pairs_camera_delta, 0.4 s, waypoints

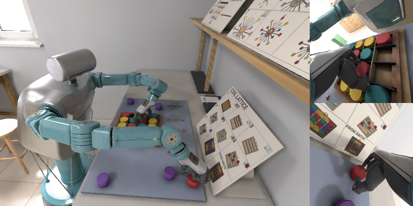R 149 294 644, -1 86 50, 92 21 -34, 25, tips 16 19 108, 16 75 108, 6 44 73. L -66 104 953, -1 86 51, 76 -32 56, 27, tips 16 -18 107, 16 -75 107, 6 -45 63. Base. Camera 616, 1 -86 -51

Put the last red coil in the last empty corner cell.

R: position x=-1 y=-2 z=-1 grip=-16 thumb thumb_x=+0 thumb_y=+5 thumb_z=-3 index index_x=+1 index_y=-5 index_z=-3 middle middle_x=+0 middle_y=+0 middle_z=-5 | L: position x=+9 y=-28 z=+1 rotation rx=+0.1 ry=-1.3 rz=-0.8 grip=+6 thumb thumb_x=+0 thumb_y=+4 thumb_z=+2 index index_x=-1 index_y=-4 index_z=+2 middle middle_x=+0 middle_y=+1 middle_z=+3
